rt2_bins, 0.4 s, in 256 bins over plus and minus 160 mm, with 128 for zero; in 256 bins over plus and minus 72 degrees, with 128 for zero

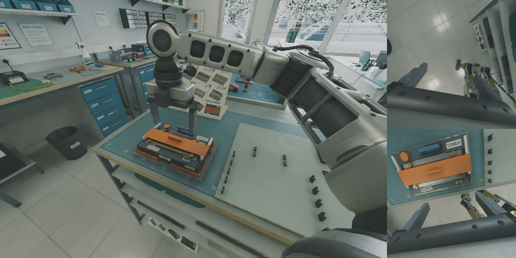R 440 -123 199, 0 1 -100, -76 -65 0, 110. L 334 390 220, 0 0 -100, 0 -100 0, 110. Base. Head -25 37. Camera 119 -37 428, 72 -34 -60, -42 -91 0

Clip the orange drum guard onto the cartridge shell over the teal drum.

1 128 128 128 128 128 128 1 128 128 128 128 128 128 0 128 128 128 128 128
